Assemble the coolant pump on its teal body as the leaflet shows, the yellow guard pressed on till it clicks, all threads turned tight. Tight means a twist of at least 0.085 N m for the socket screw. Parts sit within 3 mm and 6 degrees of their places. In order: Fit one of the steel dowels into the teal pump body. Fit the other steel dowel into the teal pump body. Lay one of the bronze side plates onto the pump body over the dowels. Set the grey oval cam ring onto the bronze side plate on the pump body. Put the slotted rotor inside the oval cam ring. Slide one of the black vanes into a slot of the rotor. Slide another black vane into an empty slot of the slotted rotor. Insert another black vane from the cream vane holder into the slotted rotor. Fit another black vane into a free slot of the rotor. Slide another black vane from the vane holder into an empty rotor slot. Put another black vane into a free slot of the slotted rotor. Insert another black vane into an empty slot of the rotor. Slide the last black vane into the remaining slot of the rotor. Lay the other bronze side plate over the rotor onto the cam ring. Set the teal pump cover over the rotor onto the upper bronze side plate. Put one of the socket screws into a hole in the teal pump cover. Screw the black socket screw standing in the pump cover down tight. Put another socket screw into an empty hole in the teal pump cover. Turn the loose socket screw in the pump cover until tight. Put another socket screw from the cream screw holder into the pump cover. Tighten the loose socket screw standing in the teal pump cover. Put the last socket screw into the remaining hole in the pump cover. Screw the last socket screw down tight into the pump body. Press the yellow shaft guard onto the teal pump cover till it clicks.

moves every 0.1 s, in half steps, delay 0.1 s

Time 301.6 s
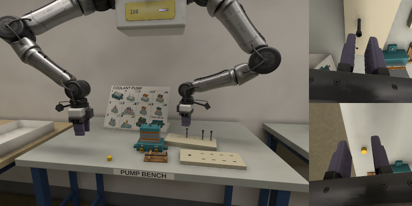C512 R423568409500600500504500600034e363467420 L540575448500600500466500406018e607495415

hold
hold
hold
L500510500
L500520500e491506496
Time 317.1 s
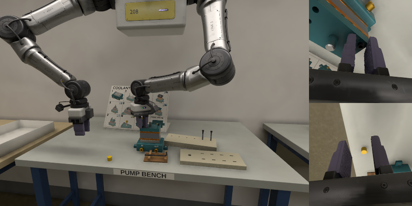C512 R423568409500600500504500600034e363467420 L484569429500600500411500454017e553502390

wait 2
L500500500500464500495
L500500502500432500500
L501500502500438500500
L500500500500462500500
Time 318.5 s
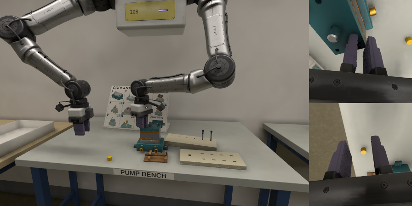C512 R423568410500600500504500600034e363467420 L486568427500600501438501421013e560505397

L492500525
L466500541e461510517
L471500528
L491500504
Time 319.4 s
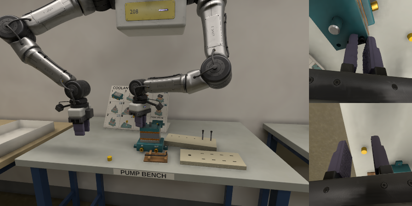C512 R423568409500600500504500600034e363467420 L482568431500600500438500422012e555506399

hold
L507502496500516500500
L513502491500532500500
L511500490500536500500
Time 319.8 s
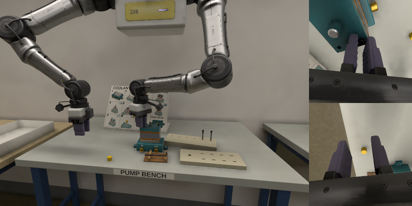C512 R423568409500600500504500600034e363467420 L484569430500600500429500429012e556505396

L503500497500534500500
L500500502500522500500
hold
hold
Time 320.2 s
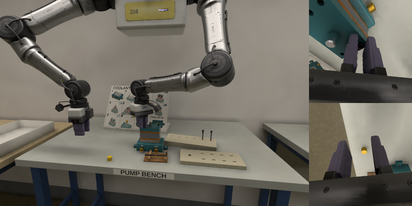C512 R423568409500600500504500600034e363467420 L484569430500600500419500442012e554503393

L498500500500500500487
hold
hold
hold
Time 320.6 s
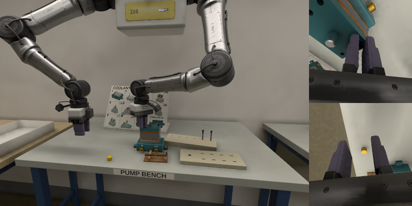C512 R423568409500600500504500600034e363467420 L484569430500600500419500442008e554503393

L500500498500504500500
L500500498500532500500
L500500498500562500500
L500500500500576500500
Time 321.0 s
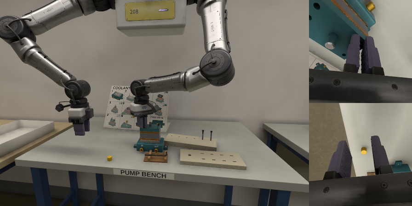C512 R423568409500600500504500600034e363467420 L484569430500600500408500461008e552501389

L500500500500580502500
L500500500500582502500
L500500500500574500510
L500500500500546500500e469476474
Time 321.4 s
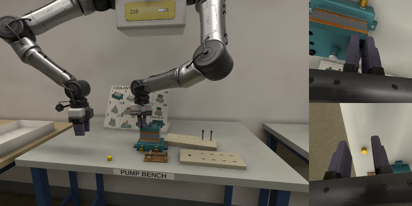C512 R423568409500600500504500600034e363467420 L484569430500600500402500518008e544495381

L500500500500518500500
hold
hold
hold
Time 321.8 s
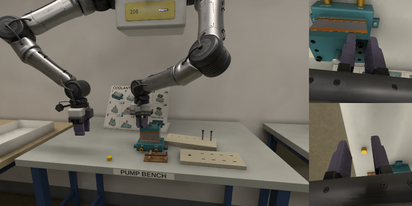C512 R423568409500600500504500600034e363467420 L484569430500600500403500526018e542493380

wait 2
L500488500
L500474500500496500500
L504462499500484500500
L512454501500472500500
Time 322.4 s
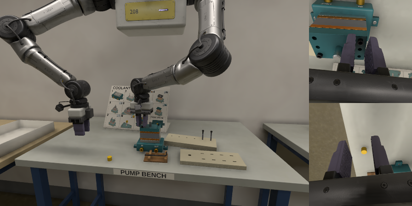C512 R423568409500600500504500600034e363467420 L484565430500600500403500523018e543492378

L534452506500464500500
L553458511500462500500
L571478513500464500500
L579496515500464500500
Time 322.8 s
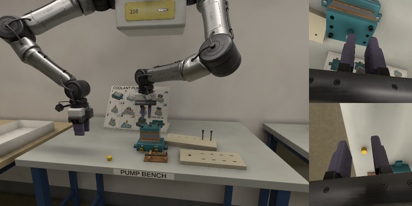C512 R423568409500600500504500600034e363467420 L492555431500600500400500497018e555494379

L581510515500464498500
L579518515500464500500
L577522512500464500500
L579522515500464500500
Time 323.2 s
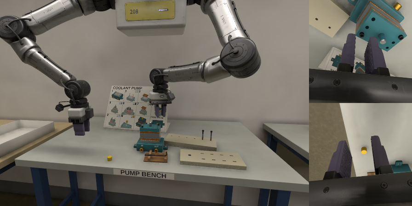C512 R423568409500600500504500600034e363467420 L510558434500600500405500470018e575495385

L577522514500464500500
L579522515500464500500
L579522513500464500500
L577520512500464500500e576480535
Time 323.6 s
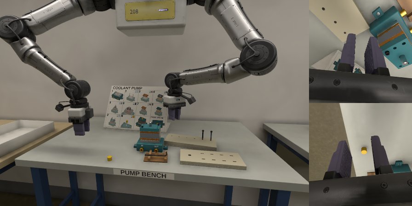C512 R423568409500600500504500600034e363467420 L527562437500600500416500446018e593493393

L577520512500464500500
L577522514500464500500
L579524515500464500500
L575524514500464500500
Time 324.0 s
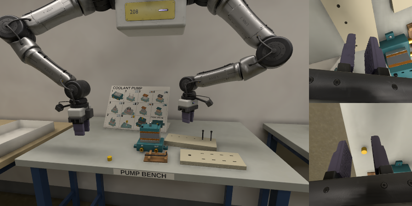C512 R423568409500600500504500600034e363467420 L543567440500600500434500425018e609488401

L569526510500464500500
L559528510500464500500
L542526506500464500500e525486524
L526522504500466500500e512496517
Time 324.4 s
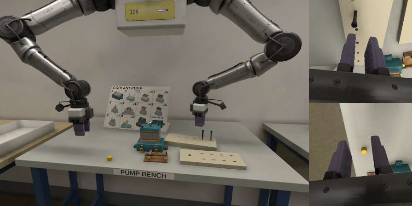C512 R423568409500600500504500600034e363467420 L557573442500600500457500410018e618483409

L512514501500478500500
hold
L500500500
hold
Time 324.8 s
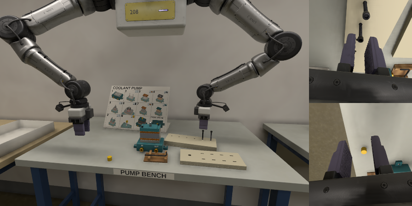C512 R423568409500600500504500600034e363467420 L560575442500600500469500405018e619483410

L500502500
L500510500
L498518500
L498518500
L500516500
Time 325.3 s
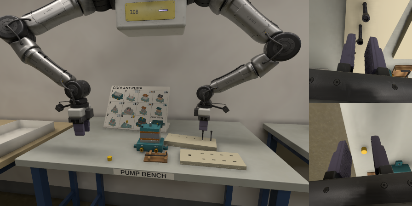C512 R423568409500600500504500600034e363467420 L559578442500600500469500405018e618484410

hold
hold
hold
L500500500500500500481
hold
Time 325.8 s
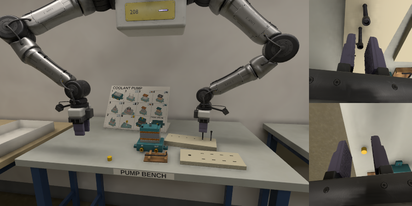C512 R423568409500600500504500600034e363467420 L560579442500600500469500405018e617485411

hold
hold
hold
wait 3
L500488500
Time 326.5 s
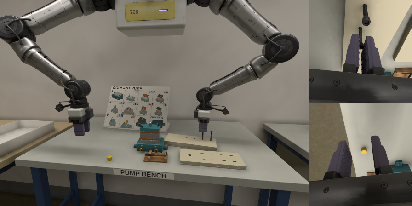C512 R423568409500600500504500600034e363467420 L560579442500600500469500405009e617485411

L500476500
L502464500
L498458500500498500500
L481458495500484500500
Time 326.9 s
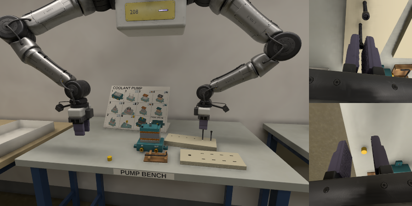C512 R423568409500600500504500600034e363467420 L560574442500600500469500405009e620481411

L463460489498468500500
L446464487500462500500
L438468485500462500500e472524495
L433472480500462500500
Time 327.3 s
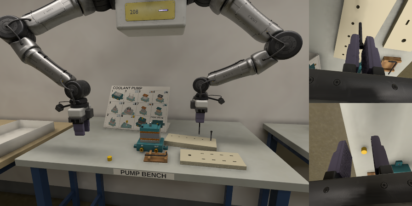C512 R423568409500600500504500600034e363467420 L551565440500600500491500400009e618484411

L431474479500462500500
L432476484500462500500
L430476483500460500500
L430476481500462500500
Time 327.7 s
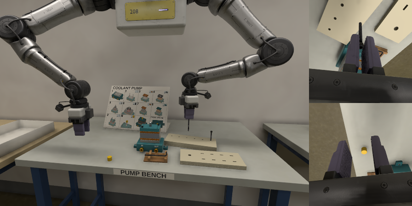C512 R423568409500600500504500600034e363467420 L536559436500600500520500402009e610492412

L430476481500462500500
L430476481498462500500e448538504
L430476481500462500500e443536505
L430478481500462502500e442534509
